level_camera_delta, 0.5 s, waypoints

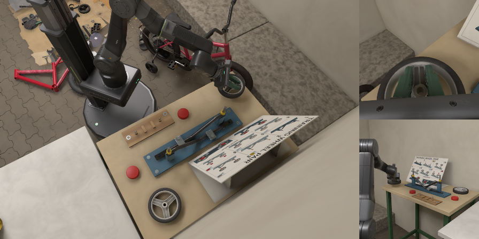R 295 904 601, 83 54 -13, -15 0 -99, 21. Camera 964, 3 91 42, 100 -3 0

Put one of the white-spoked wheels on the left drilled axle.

R459373388500512500479
